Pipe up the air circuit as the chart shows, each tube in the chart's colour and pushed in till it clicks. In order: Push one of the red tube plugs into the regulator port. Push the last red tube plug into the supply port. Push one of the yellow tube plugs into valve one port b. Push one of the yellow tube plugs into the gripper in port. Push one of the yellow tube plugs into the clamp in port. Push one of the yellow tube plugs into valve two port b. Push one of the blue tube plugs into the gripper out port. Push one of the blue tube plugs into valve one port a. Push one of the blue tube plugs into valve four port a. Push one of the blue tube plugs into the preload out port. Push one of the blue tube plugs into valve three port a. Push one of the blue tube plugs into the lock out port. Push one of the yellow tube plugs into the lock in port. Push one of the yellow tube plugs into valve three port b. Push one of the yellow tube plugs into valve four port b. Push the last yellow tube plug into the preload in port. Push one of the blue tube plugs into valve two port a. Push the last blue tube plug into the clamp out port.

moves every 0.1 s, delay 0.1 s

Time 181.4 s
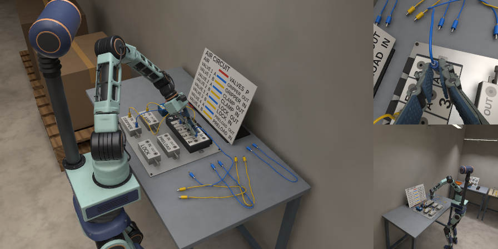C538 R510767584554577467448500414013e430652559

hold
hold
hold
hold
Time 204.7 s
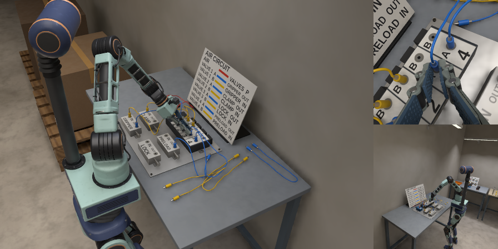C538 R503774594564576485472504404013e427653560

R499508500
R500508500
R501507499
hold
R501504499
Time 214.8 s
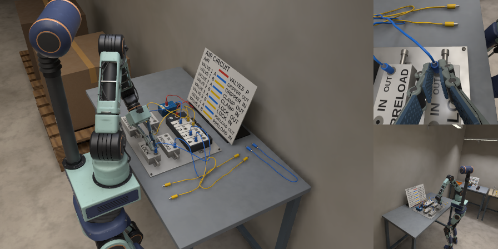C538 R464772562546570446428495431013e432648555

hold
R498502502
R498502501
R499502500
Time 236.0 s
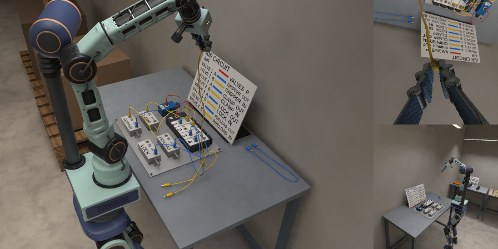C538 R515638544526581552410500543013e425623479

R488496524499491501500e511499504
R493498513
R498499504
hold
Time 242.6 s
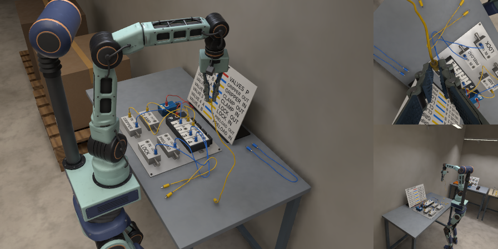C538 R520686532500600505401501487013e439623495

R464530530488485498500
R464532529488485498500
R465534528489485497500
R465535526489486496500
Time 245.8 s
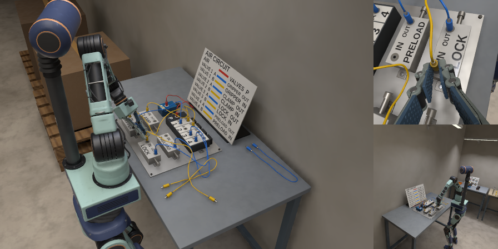C538 R451774582555577467448500414013e414649553

R500507500
R499508501
R499507501501500501500
R499508501
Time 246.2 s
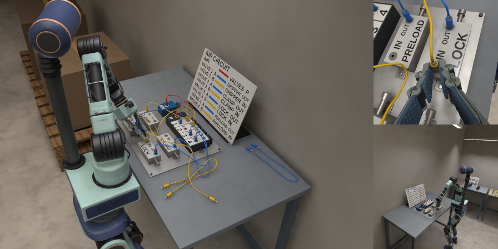C538 R451775582555576467448500415013e413650555

R499509501
R498509501
R498507501
R499507500
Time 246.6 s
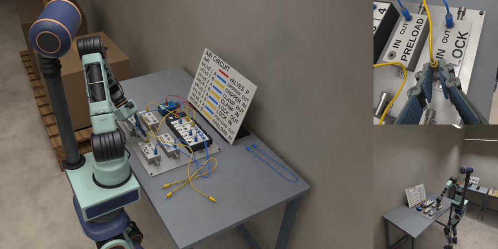C538 R451776582555576467448500415013e413651555

R500507500
R500507499
R500506499
R500504499
R500501500
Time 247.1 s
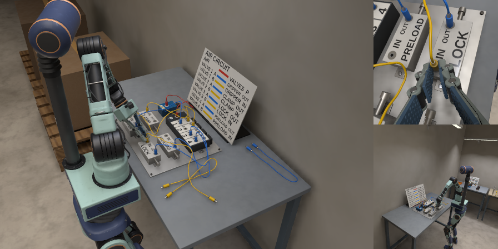C538 R451776582555577467448501414013e413650555

R500499500
hold
R500498500
hold
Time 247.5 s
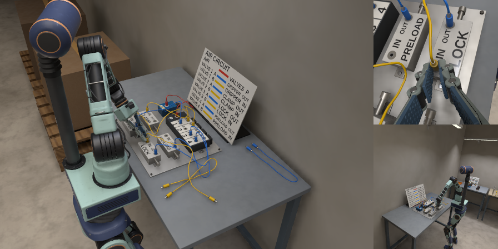C538 R451776582554578468448500414013e413650554

hold
R499498500499500499510
hold
hold
hold
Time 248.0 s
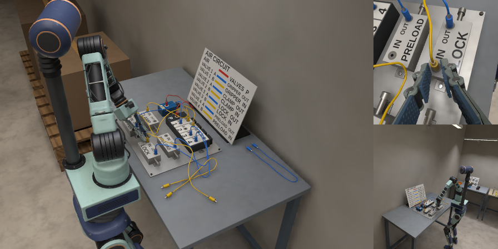C538 R451775582555577467448500414023e413650554

R494493504501500501500
R482478511501500502500
R482463513504500506500
R497453508508499513500
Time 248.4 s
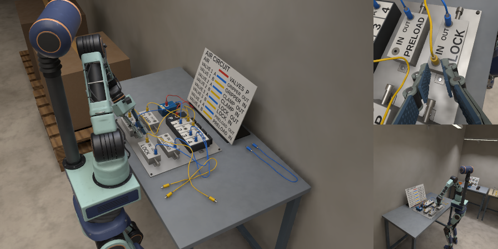C538 R445764586549582471449500414023e414644549

R517451501511499519500
R531456494512498522500
R539464491512497522507
R546468489511495521500
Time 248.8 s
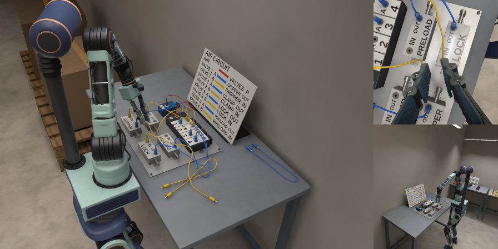C538 R459746584521597489452500412028e431628524

R548475487509490519500
R549481486507483518500
R549488484506477517500
R547493483504473516500
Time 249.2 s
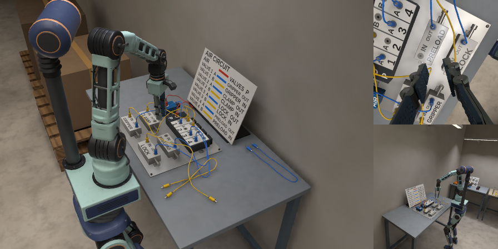C538 R481738577495600501477500403030e440625512

R545497481502470514500
R544500479501469513500
R543501477499468511500
R542501474498467509500
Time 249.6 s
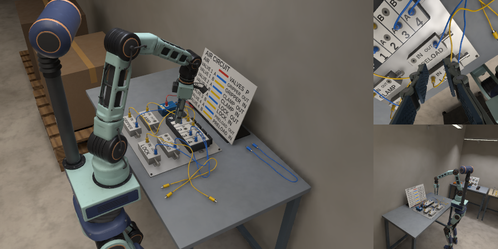C538 R498738569478598496518500402030e453630520

R538502474498466507500
R534502473497465505500
R531503472496463504500
R527504471496463503500
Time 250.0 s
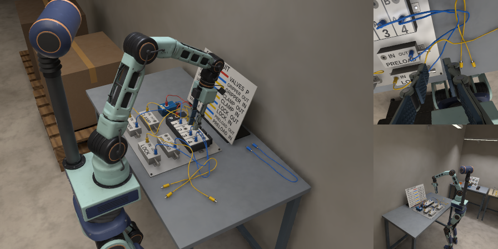C538 R514739555476594477570500429030e465635525

R524506469496462503500
R519507469496463502500
R514510467495463501500
R508514465495463501500
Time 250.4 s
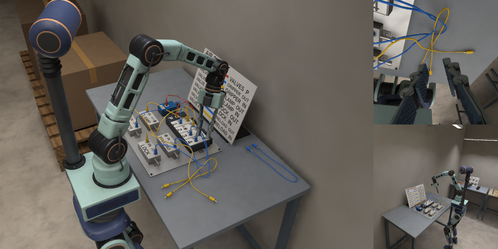C538 R522742543488592463595500469030e467636524

R501518464494463500500
R496521465494464499500
R491525467495465498500
R489530467495465498500
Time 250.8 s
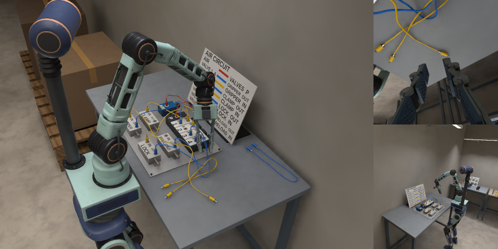C538 R521751528511589455597500523030e460631519

R489536471495468498500
R491541476496472498500
R493542482497477498500
R496537488499484499500
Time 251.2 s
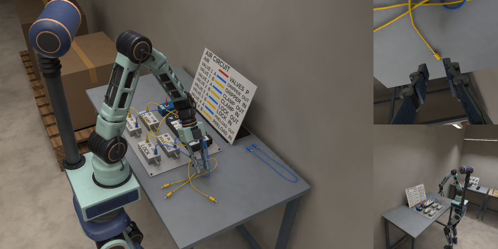C538 R517770516533585459577500564030e459632522

R498526494500491499500e506511521
R500512497e501506512
Re499501504
R500499500500500500500
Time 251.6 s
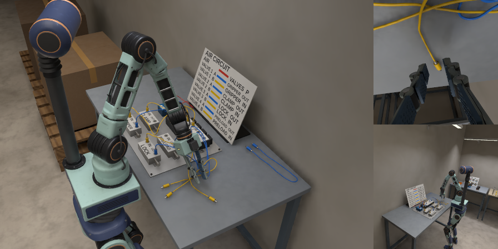C538 R516775515536585461574500567030e460635527

hold
R504502496498500498503
R510506487494501495503
R515511482490502492500
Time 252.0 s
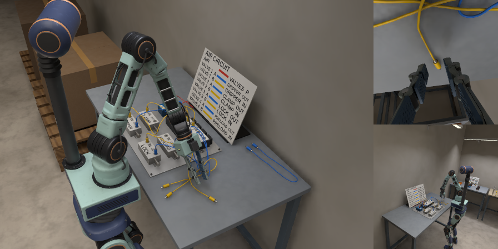C538 R519777512539581456574500567033e462637531

R516514482488502489500
R516516483488501489500
R514517485490500490500
R511518488493500493500
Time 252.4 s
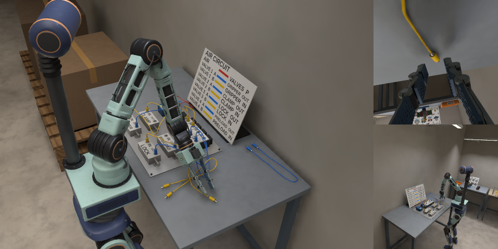C538 R525783505548567444576500566033e466652550

R507516493
R503513496
R501510498500500500500
R500506500
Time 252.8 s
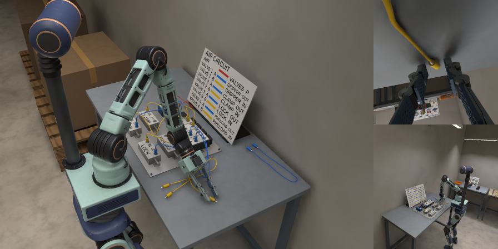C538 R527789503550564442576500565033e468660556

hold
hold
R500504500501500501490
R500504500501500501490
R500504500501500501490
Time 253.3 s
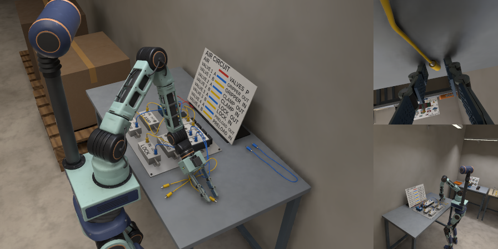C538 R527789503550564442576500565029e468660556

R500504501500500501490
R500504501500500501490
R500504501501500501490
R498503500501500501485
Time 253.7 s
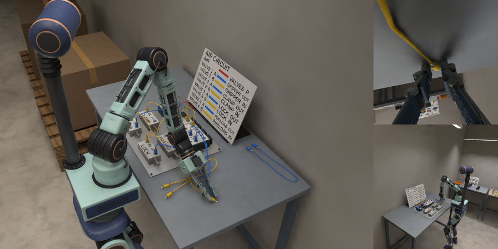C538 R527789503550564442576500565015e469661556

hold
hold
hold
R499492501
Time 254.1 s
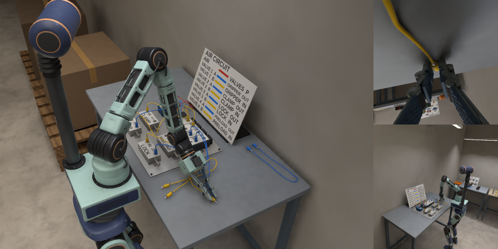C538 R527789503550564442576500565013e468661556

R499472503
R499453506503499503500e480450461
R499446513508498507500e476439439
R500447522512497511500e476441423
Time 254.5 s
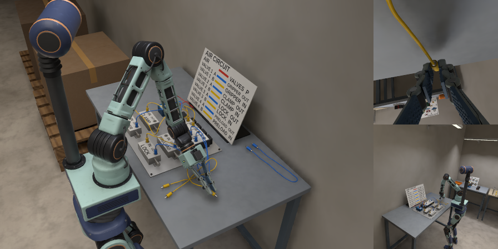C538 R527772507548570447574500567013e461642540

R501450530515496515500e476453421
R501455537517496517500
R501460544518495519500
R501465550519495520500
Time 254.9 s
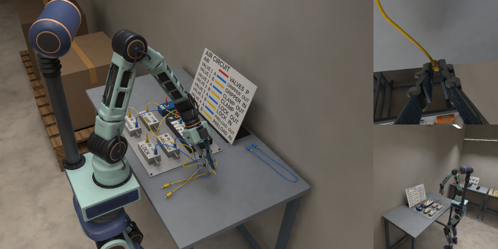C538 R527754519535587465571500570013e452627512

R500471555520494522500
R500477558520494522500
R500483560521494523500
R500489561520494523500
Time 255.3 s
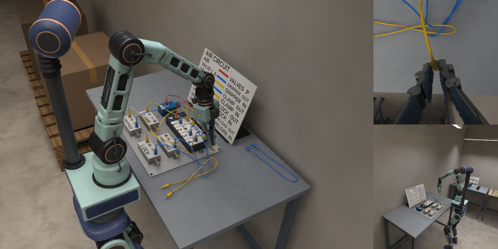C538 R527742542507600493565501576013e458628509

R500495562520494523500
R499502563519494523500
R498509561517495522500
R497517559515495521500
